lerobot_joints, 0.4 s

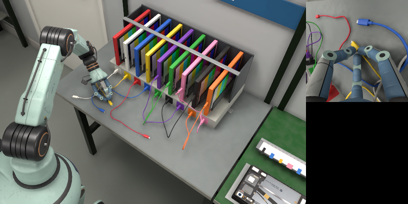R joints -29 58 80 -34 78 -21, 430 114 24, -23 -69 -68, 23 65 -73, 6, tips 0 -11 147, 9 5 147, -9 6 146. Torso joints 281. Base. Camera -179 -655 1205, 48 38 -79, 61 -79 -1
{"j1.pos": -28.6, "j2.pos": 57.8, "j3.pos": 79.6, "j4.pos": -33.5, "j5.pos": 77.5, "j6.pos": -21.1, "grip.pos": 4, "thumb_x.pos": 0.0, "thumb_y.pos": -11.1, "thumb_z.pos": 146.7, "index_x.pos": 9.2, "index_y.pos": 5.3, "index_z.pos": 146.7, "middle_x.pos": -9.2, "middle_y.pos": 5.6, "middle_z.pos": 146.4, "t1.pos": 280.8, "forward.pos": 0.0, "left.pos": 0.0, "turn_left.pos": 0.0}

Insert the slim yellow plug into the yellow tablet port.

{"j1.pos": -28.4, "j2.pos": 58.0, "j3.pos": 80.5, "j4.pos": -34.1, "j5.pos": 76.4, "j6.pos": -20.9, "grip.pos": 4, "thumb_x.pos": 0.0, "thumb_y.pos": -11.1, "thumb_z.pos": 146.8, "index_x.pos": 9.1, "index_y.pos": 5.3, "index_z.pos": 146.5, "middle_x.pos": -9.8, "middle_y.pos": 5.5, "middle_z.pos": 147.1, "t1.pos": 280.8, "forward.pos": -0.1, "left.pos": 0.1, "turn_left.pos": 0.0}
